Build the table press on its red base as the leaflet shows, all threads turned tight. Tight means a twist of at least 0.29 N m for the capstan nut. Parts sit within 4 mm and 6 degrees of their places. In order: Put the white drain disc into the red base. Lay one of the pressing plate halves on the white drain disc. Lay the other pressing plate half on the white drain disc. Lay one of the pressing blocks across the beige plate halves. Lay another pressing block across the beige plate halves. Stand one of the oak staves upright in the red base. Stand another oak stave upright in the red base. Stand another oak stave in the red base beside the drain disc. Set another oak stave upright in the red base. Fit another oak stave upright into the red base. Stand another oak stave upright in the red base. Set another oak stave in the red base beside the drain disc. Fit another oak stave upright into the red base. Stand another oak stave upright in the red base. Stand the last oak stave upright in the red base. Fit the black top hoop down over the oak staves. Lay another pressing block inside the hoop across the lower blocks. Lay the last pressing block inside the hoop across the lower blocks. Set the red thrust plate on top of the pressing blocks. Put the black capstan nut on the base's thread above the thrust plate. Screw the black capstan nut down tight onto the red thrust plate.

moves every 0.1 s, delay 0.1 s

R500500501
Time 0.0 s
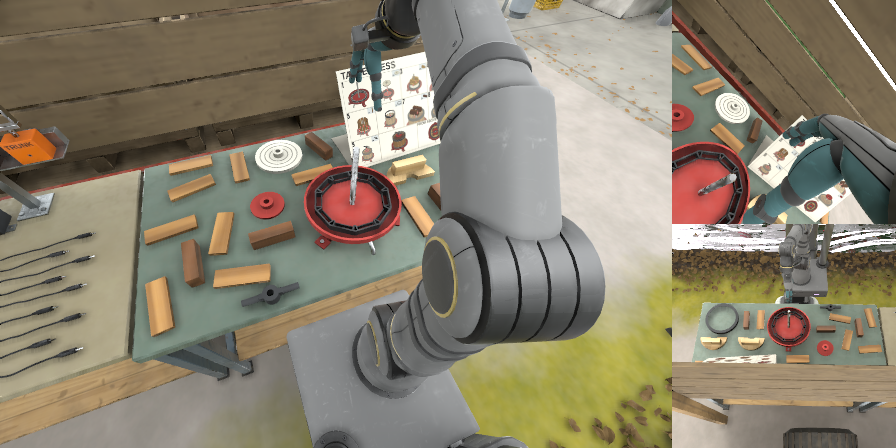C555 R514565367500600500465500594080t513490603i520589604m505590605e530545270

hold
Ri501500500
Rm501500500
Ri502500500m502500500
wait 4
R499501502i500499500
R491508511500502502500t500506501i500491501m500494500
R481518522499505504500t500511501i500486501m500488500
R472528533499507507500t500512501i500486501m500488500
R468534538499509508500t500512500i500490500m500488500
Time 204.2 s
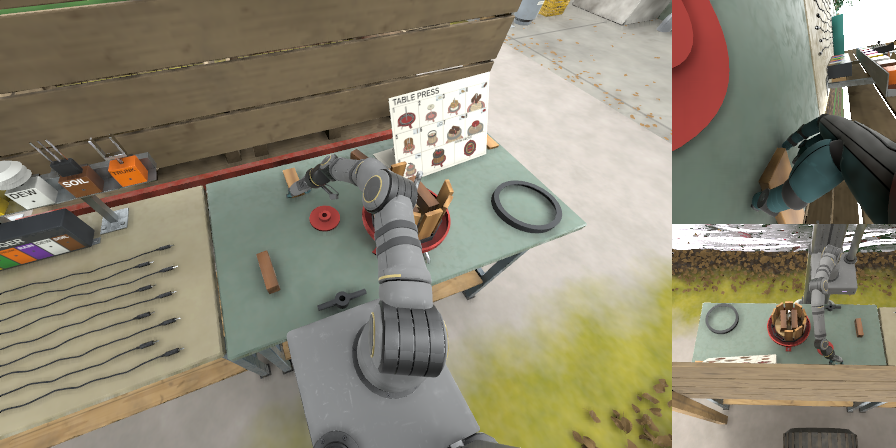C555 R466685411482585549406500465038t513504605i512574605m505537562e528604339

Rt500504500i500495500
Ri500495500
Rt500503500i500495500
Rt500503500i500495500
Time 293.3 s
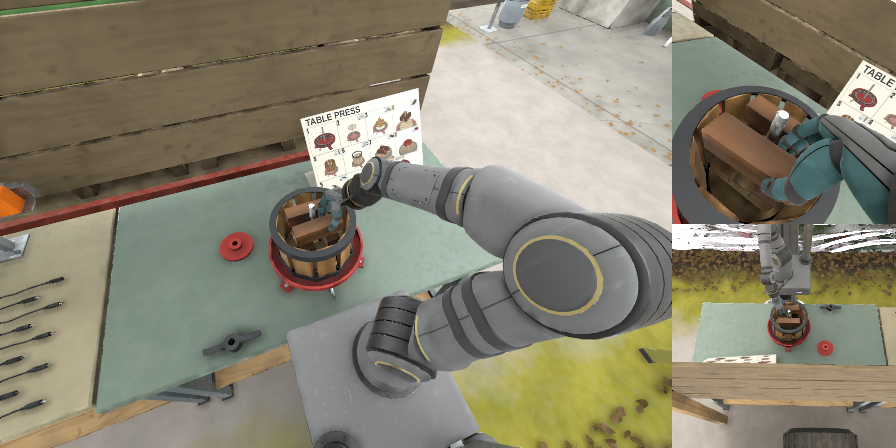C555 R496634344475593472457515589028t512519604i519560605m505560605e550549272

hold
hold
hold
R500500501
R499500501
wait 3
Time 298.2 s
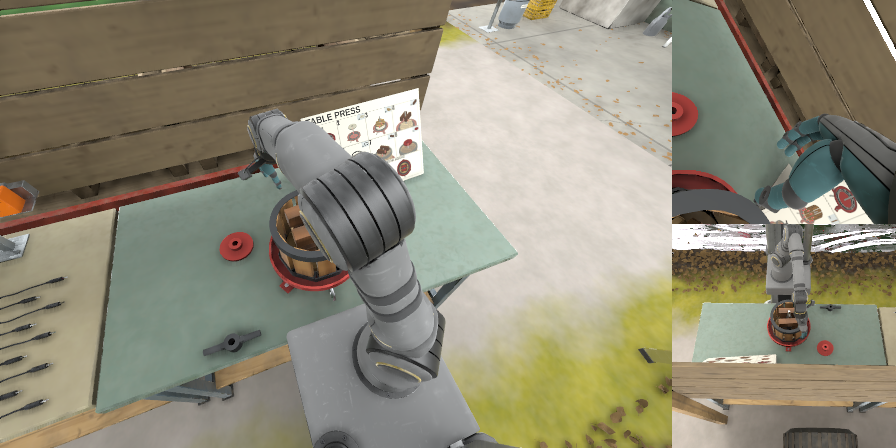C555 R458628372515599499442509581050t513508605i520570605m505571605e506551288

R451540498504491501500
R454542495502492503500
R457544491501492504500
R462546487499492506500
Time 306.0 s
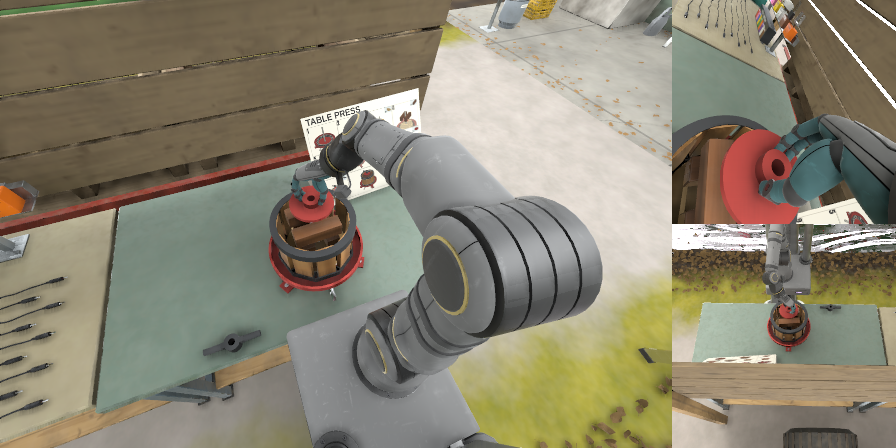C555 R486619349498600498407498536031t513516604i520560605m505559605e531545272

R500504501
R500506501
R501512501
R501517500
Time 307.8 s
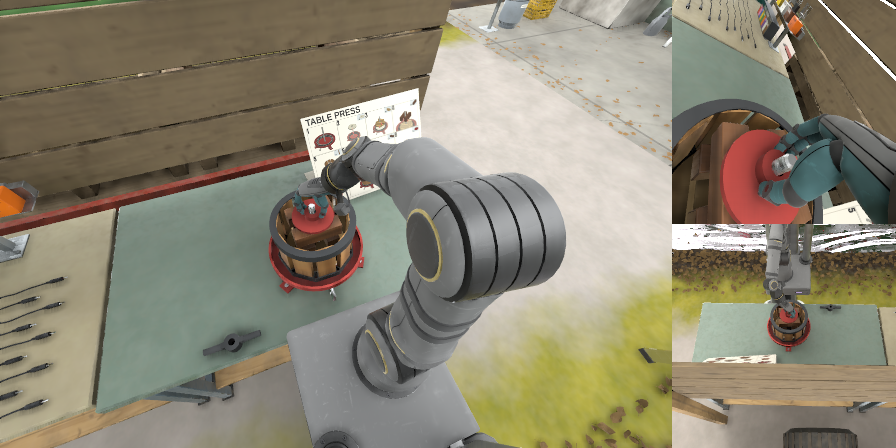C555 R486631349497600498407498536034t513514604i520561605m505561605e528545278

Rt500498500i500503500m500502500
Rt500495500i500506500m500507500
Rt500495500i500506500m500507500
Rt500497500i500505500
hold
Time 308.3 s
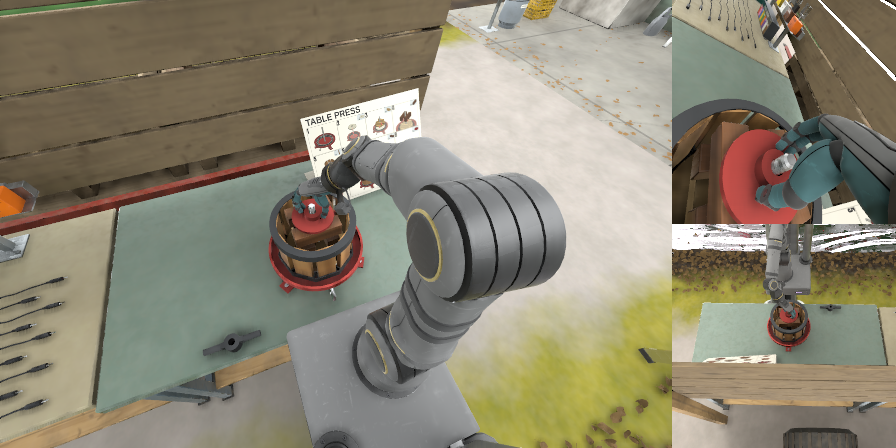C555 R486631349497600498407498536045t512509604i520567605m505568605e528545278

R500498500
R500489500
R500479501
R500473501
R500474501
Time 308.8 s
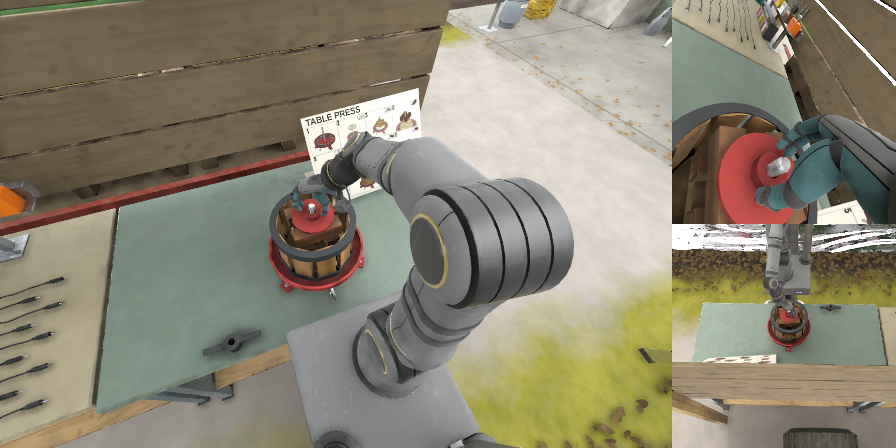C555 R486627349497600498407498536047t512509604i520569605m505569605e529545276

R501482500
hold
hold
hold
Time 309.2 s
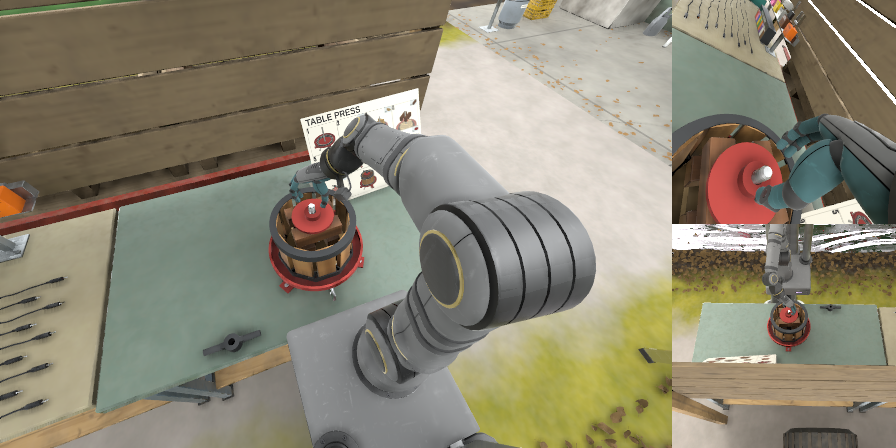C555 R486620349497600498407498536047t512509604i520569605m505569605e530545273

hold
R500500501
R499500501
R499500502
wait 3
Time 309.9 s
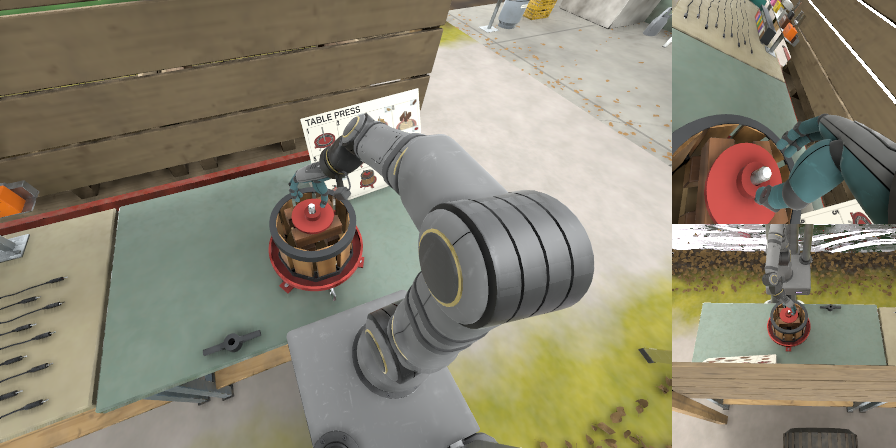C555 R486620350497600498407498536047t512509604i520569605m505569605e530545274

R486490499500503500500t500498500i500502500m500502500
R471482497500507499500t500497500i500504500m500504500
R453482495500511498500
R444491494499513497500
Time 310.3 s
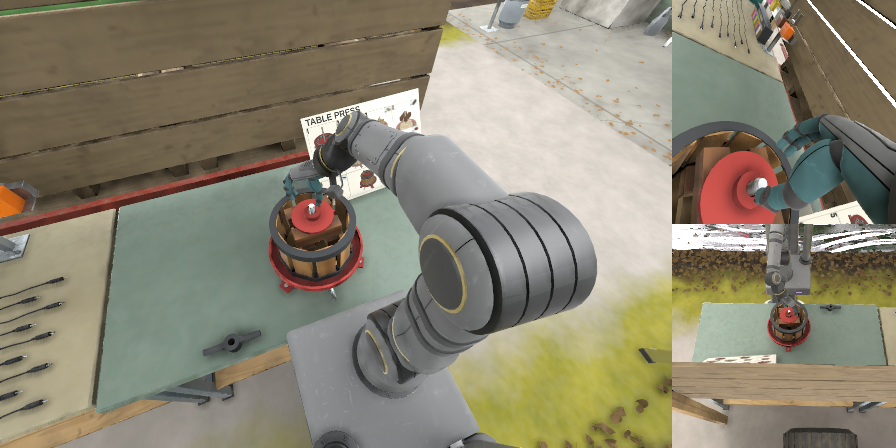C555 R481617349497600498408498539050t512508604i520570605m505570605e530545272

R439506494499514497500
R440517494499514498500
R448522494499512499500
R460520495499509499500
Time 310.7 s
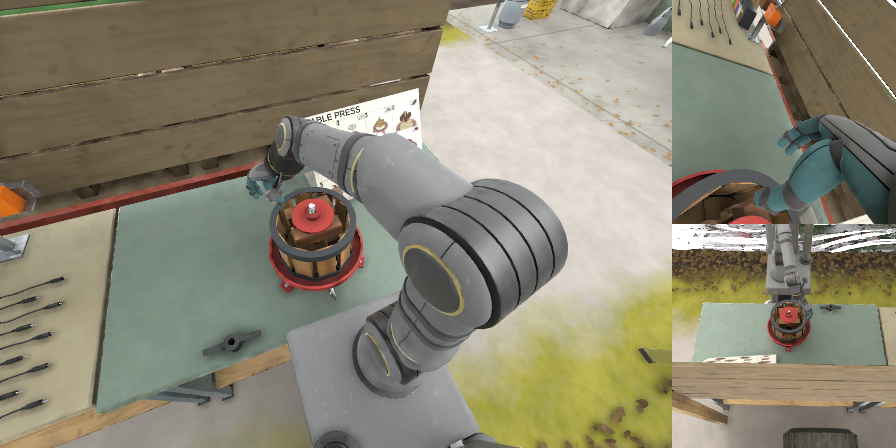C555 R461618347501600497416503554053t512506604i520573605m505573605e526545276

R477513497500505500500
hold
hold
R501500501
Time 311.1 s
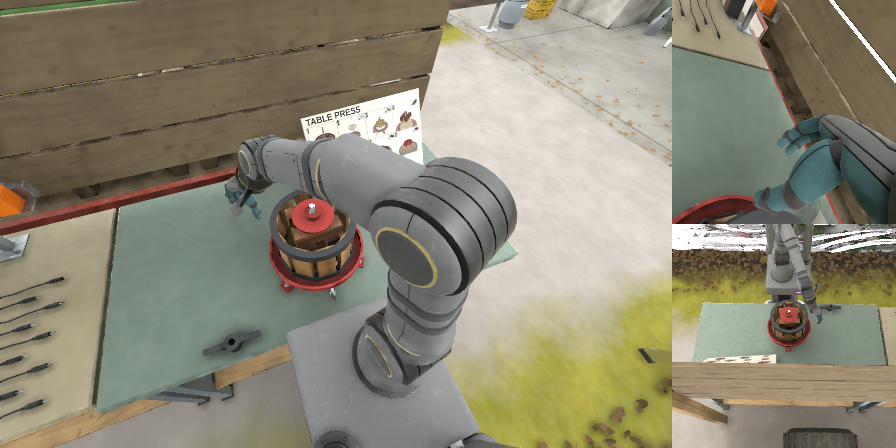C555 R450623345502600496421504561054t512506604i520573605m505573605e522546281

hold
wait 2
R502500501
hold
hold
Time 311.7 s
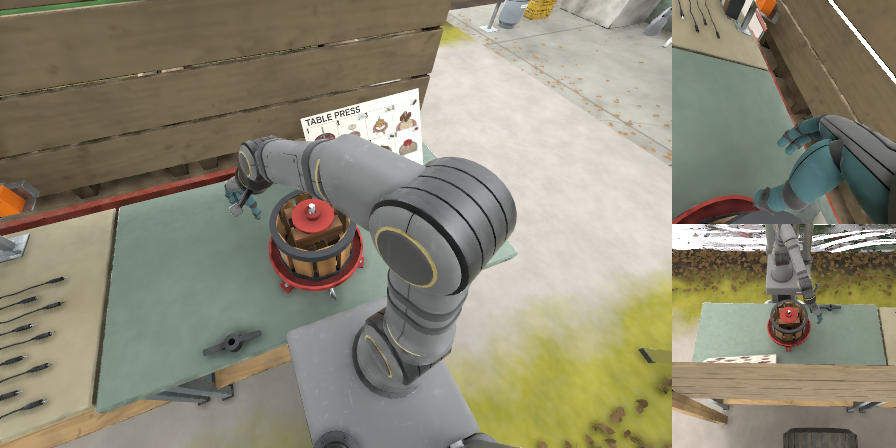C555 R450623345501600496421503561054t512506604i520573605m505573605e522546281

hold
B499500500
B492496500
B478490500
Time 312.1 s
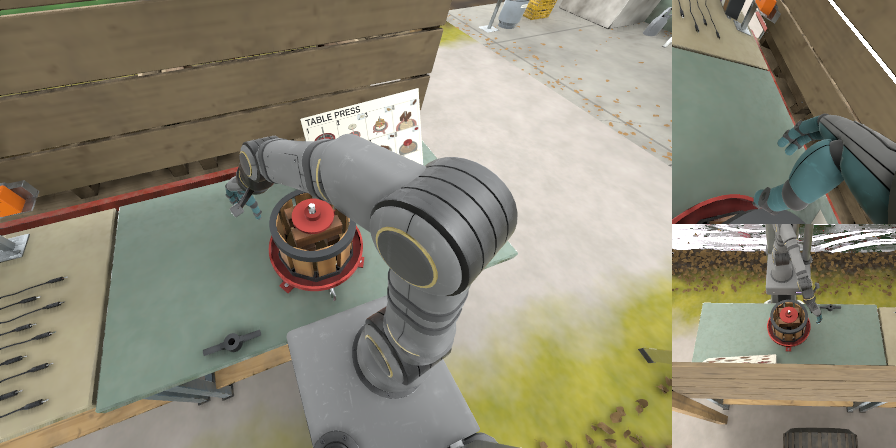C556 R450623345501600496421503561054t512506604i520573605m505573605e522546281

B464484500
R504497497500501500500 B455481501
B452480501
B456481501
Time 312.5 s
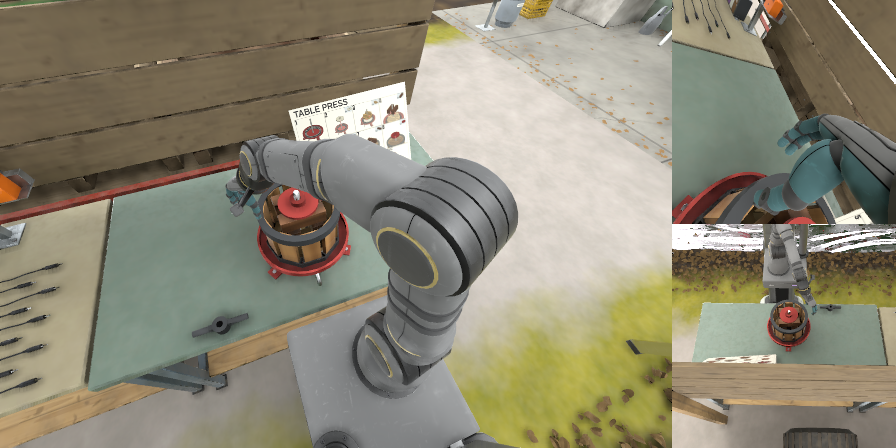C555 R450623345502600496421504561054t512506604i520573605m505573605e520546283

B466485500
R500501502 B480491500
hold
hold
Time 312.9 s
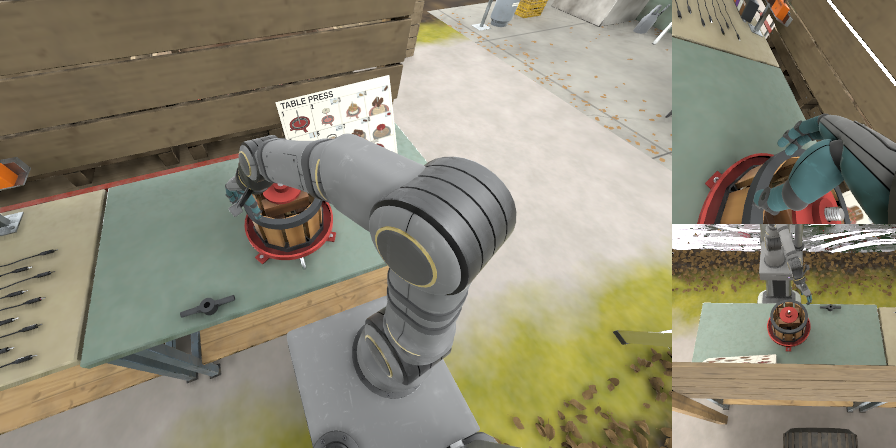C555 R450623345502600496421504562054t512506604i520573605m505573605e521546282

hold
hold
hold
hold
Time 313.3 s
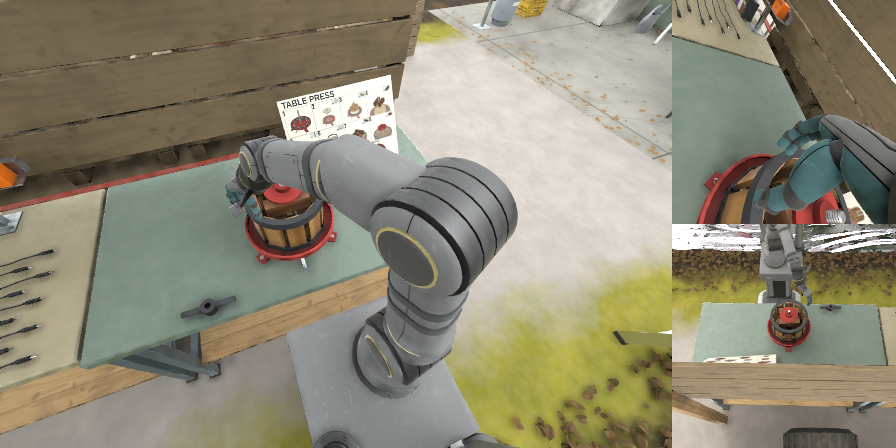C555 R450623345502600496421504562054t512506604i520573605m505573605e522546281

hold
R492510492500503500500
R484522484501507500500
R476533475501511500500
R472538471501513500500
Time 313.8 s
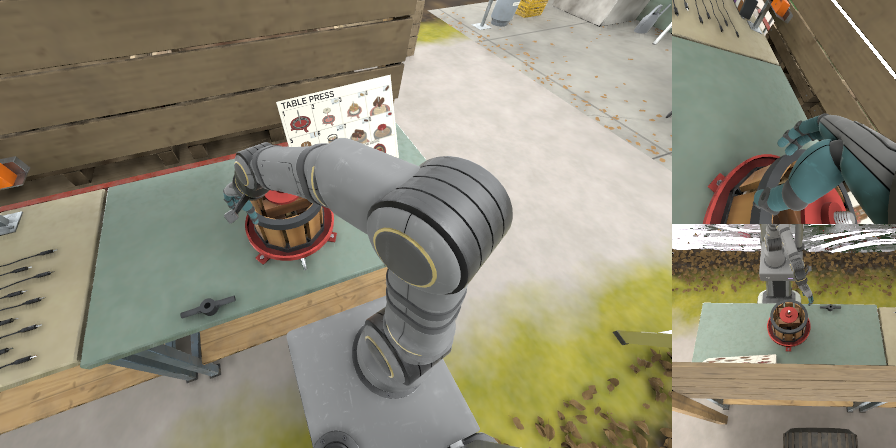C555 R448627342502600496424504565054t512506604i520573605m505573605e521546281

R470540469501514501500
R469540469501514501500
R469540469501514501500
R469540469502514501500
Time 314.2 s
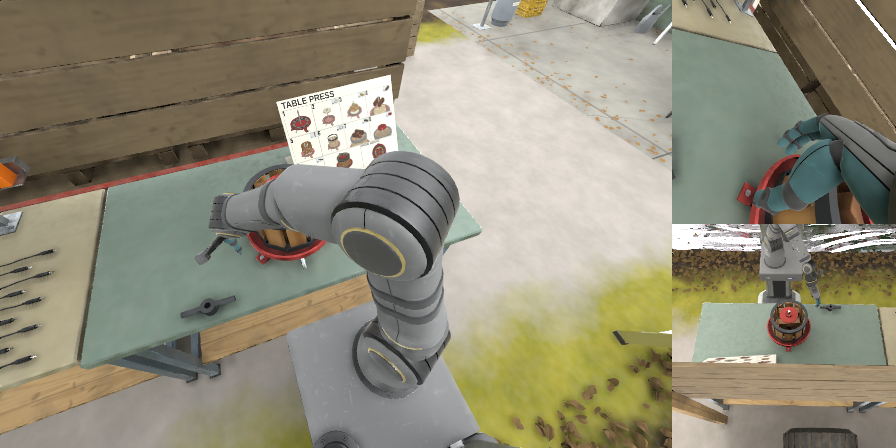C555 R437641331502600497435503576054t512506604i520573605m505573605e512548285

R469540469502514501500
R469540469502514501500
R470540470501514501500
R471540471501513501500
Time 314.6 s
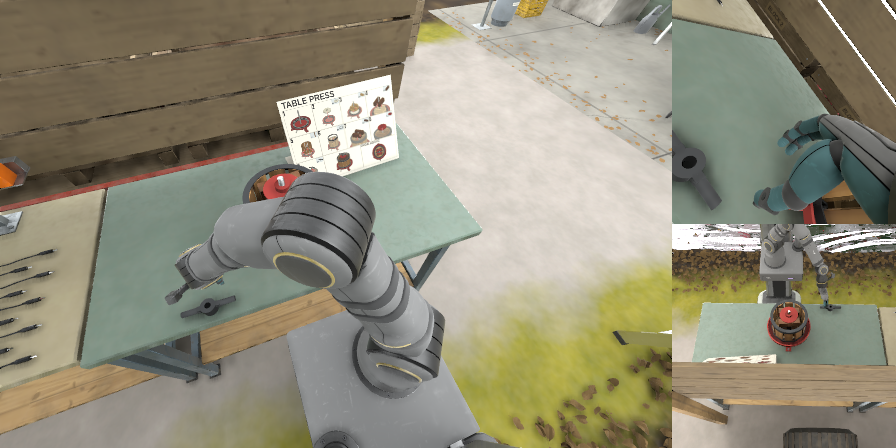C555 R426656319501600499450502586054t512506604i520573605m505573605e496555284

R476535475501512501500
R481528480501509501500
R490516488
R496506495500502501500
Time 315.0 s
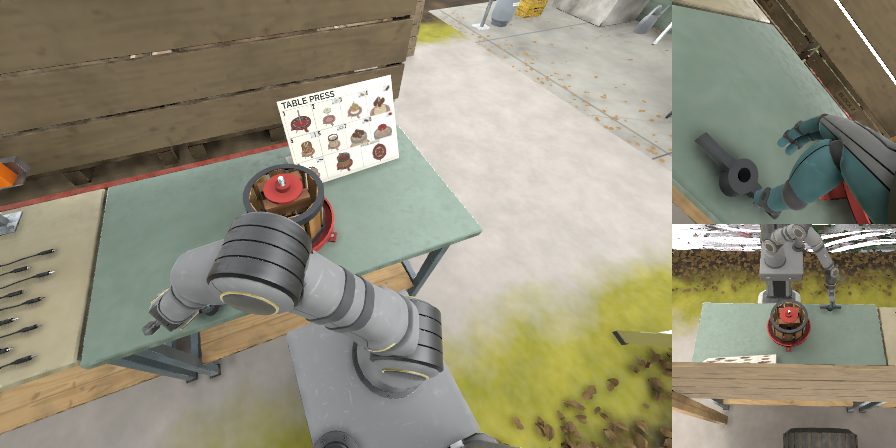C555 R416670310500600500463500593054t512506604i520573605m505573605e482565281

hold
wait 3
R500499501
R500499502
hold
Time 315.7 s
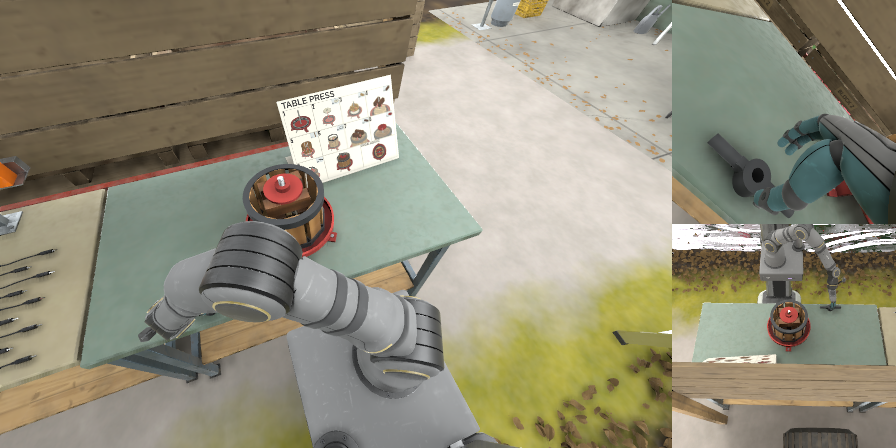C555 R415671308500600500465500594054t512506604i520573605m505573605e480567280

hold
hold
R501508500
R501516499500500499500
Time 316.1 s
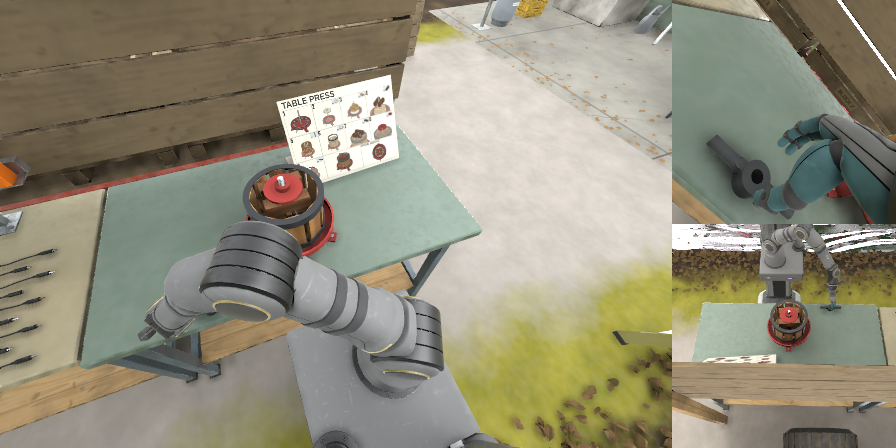C555 R415672308500600500465500594054t512506604i520573605m505573605e480567280

R501523499
R500523499
R500519500
R501514500
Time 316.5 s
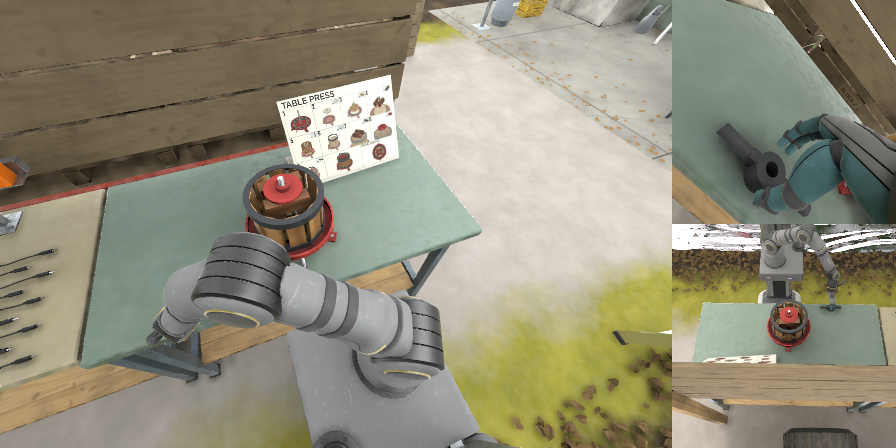C555 R415680308501600500465500594054t512506604i520573605m505573605e477571280

hold
hold
hold
Rt500504500i500497500m500497500
Rt500506500i500494500m500495500
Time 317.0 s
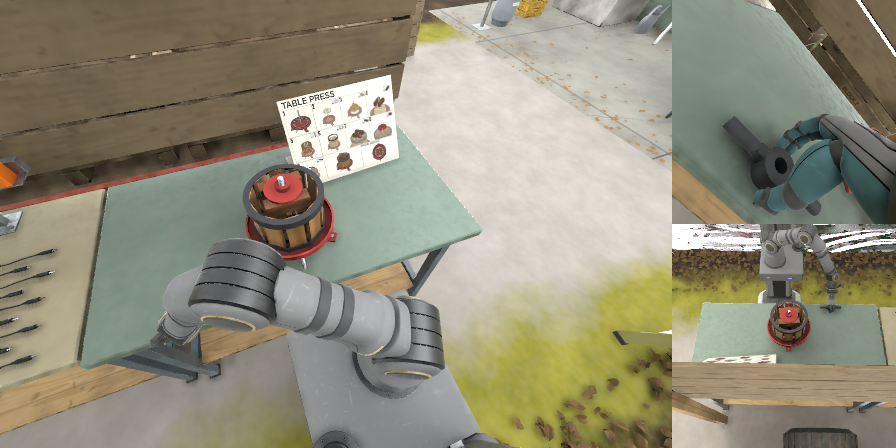C555 R415682308501600500465500594053t512506604i520573605m505573605e475573279

Rm500495500
R500500501t500505500i500495500m500495500
Rt500504500i500495500m500495500
Rt500504500i500495500m500495500
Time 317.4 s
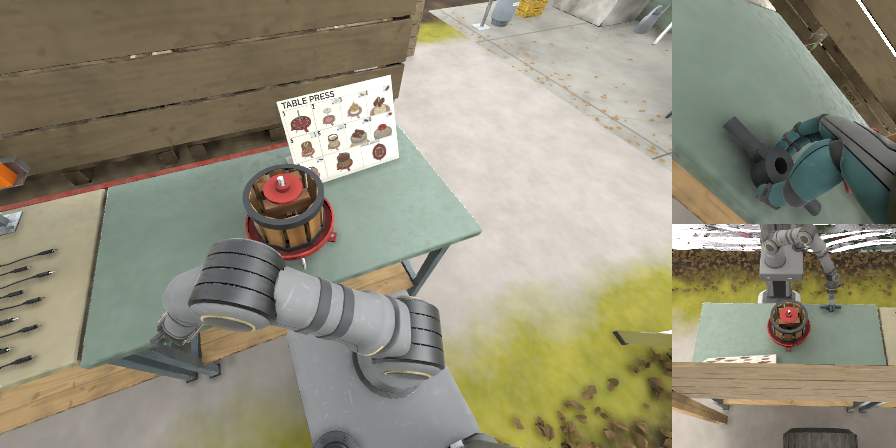C555 R415682308501600500465500594041t513512604i520566605m505567605e475574279

Rt500499500i500495500m500495500
Ri500495500m500495500
Ri500495500m500495500
Ri500498500m500495500
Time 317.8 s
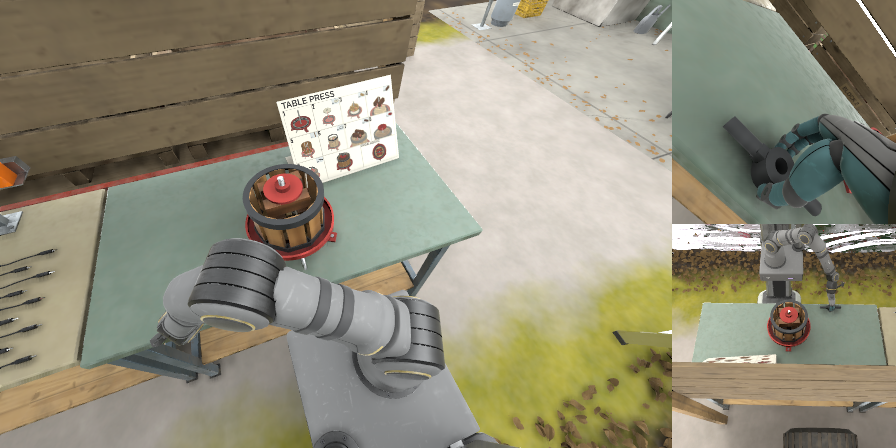C555 R415682308501600500465500594036t512512605i520561605m505561606e475574279

Rt501505500i500498500m500498499
Rt501516498i499494499m500494498
Rt502526494i498489497m500490496
Rt502524494
R501498501t502525494i499487497m500487496
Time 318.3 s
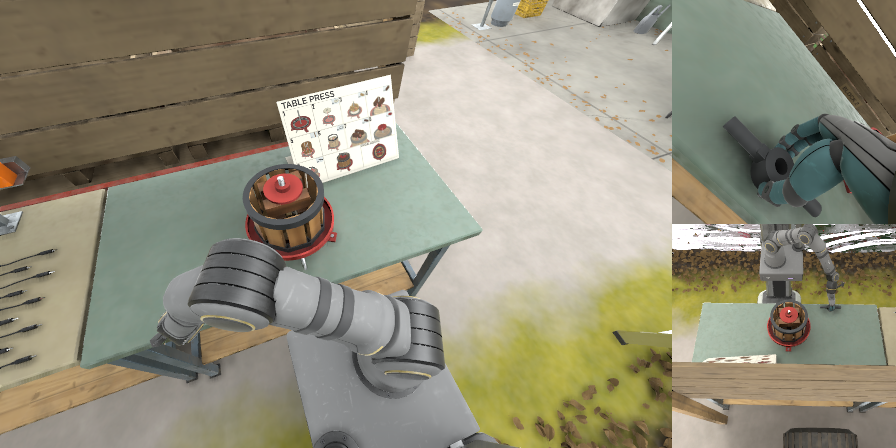C555 R415682308501600500465500594032t512515604i520559605m505559605e475574279

R501492501m500487495
R501483501
R501472500t502528492i498486496m499487495
R501465500
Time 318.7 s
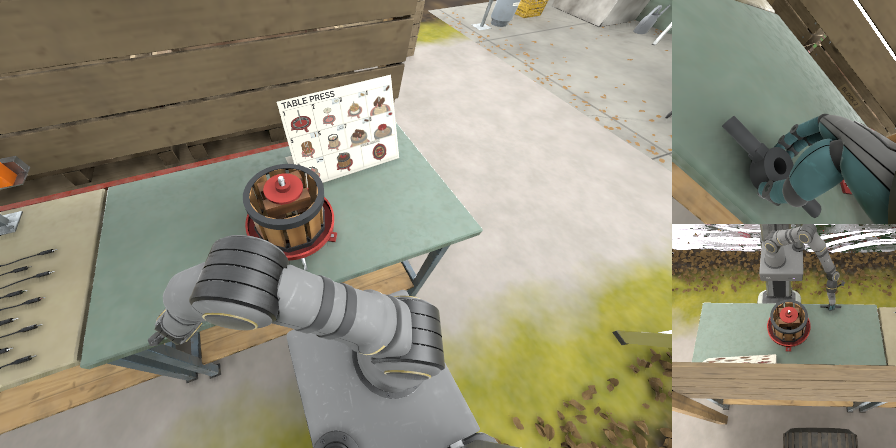C555 R415679308501600500465500594031t512514605i521558606m506558605e476572279

R500464500
R500469501t503528492
R501481501
R501491501
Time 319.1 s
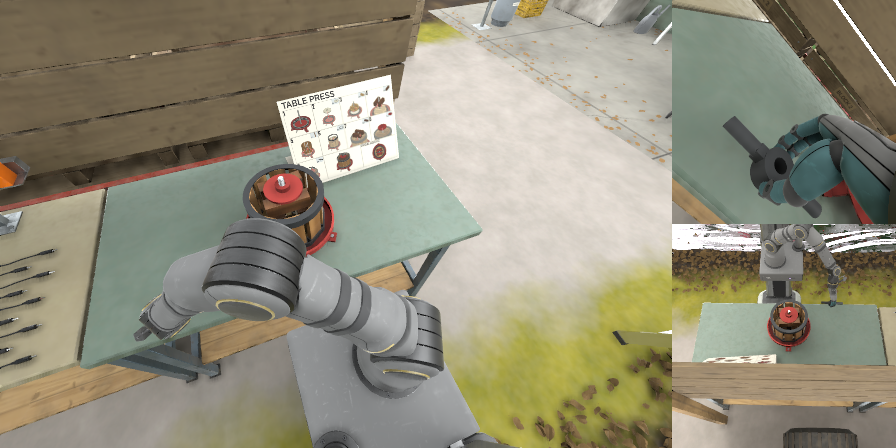C555 R415668308500600500465500594031t512515605i521558606m505558605e482566280

hold
hold
hold
R507485508500504500500
R514471517500508501500
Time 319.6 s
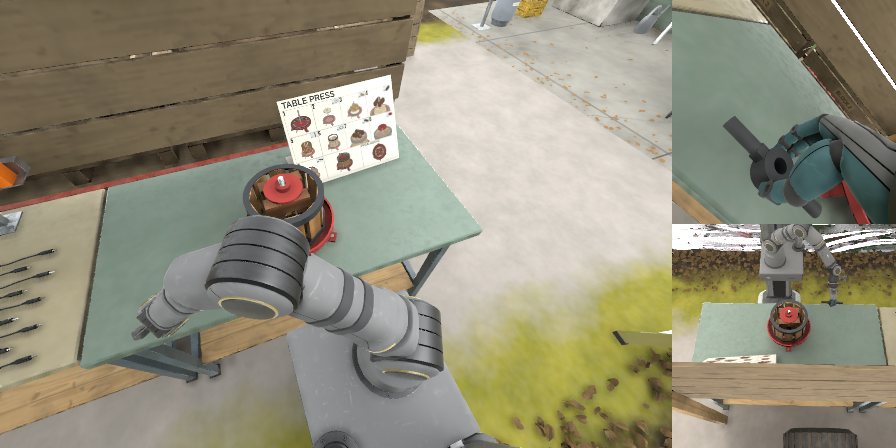C555 R415667308501600500465500594031t512515605i521558606m505558605e483565280

R522458527500512501500
R526454532500514500500
R528452534500516500500
R529453535500516500500
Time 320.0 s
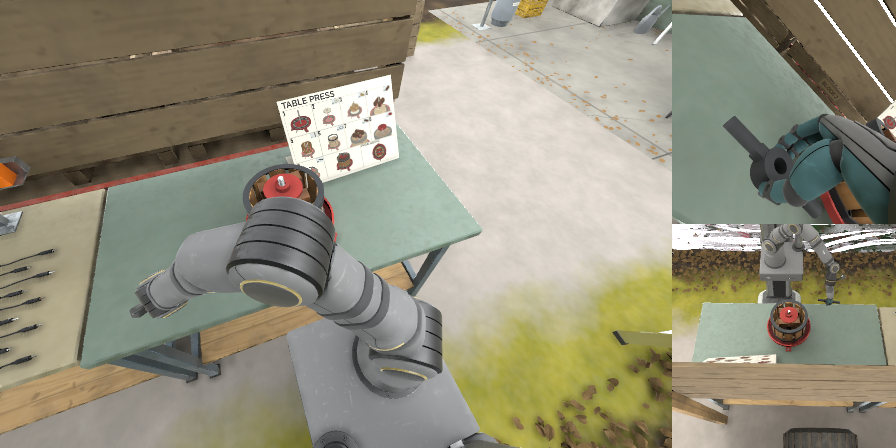C555 R421654316500600500477500597031t512515605i521558606m505558605e491558282

R530453537500516500500
R531455538500515500500
R532457540500515500500
R533460541500515500500i497485495
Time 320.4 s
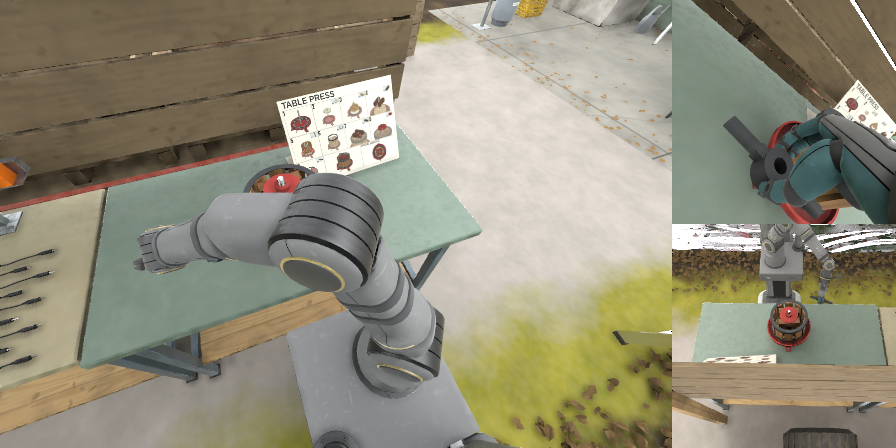C555 R432638329500600500497500600031t512515605i521558606m505558605e501552283

R534463542500516500500
R535466543500516501500
R536469545500516501500
R538473547500515500500
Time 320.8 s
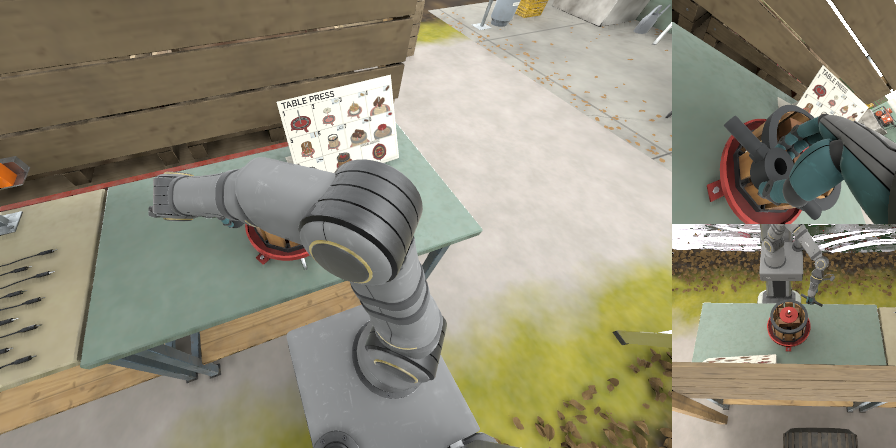C555 R444624344499600500517500599031t512515605i520558605m504558605e508549284

R539477548501515500500
R539482548501515500500
R536491543501514500500
R530498537500511500500
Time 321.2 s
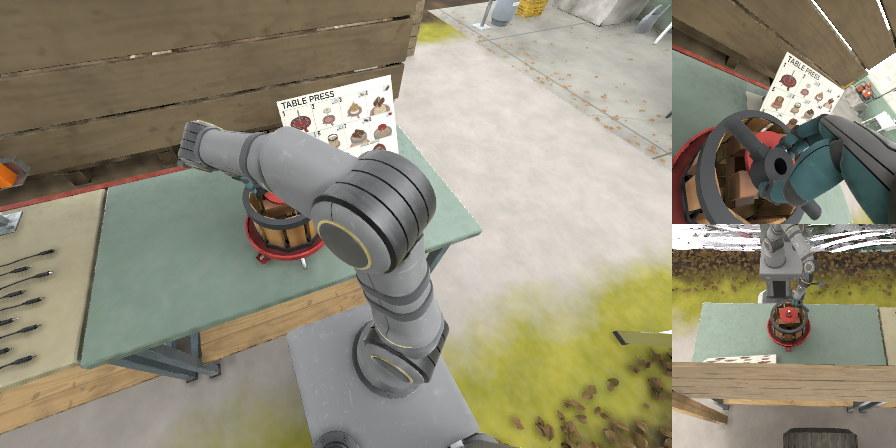C555 R457616362499600501536500593031t512515605i520558605m504558605e510549287

R520505524500507500500
R510508512
R504507504501501500500
hold
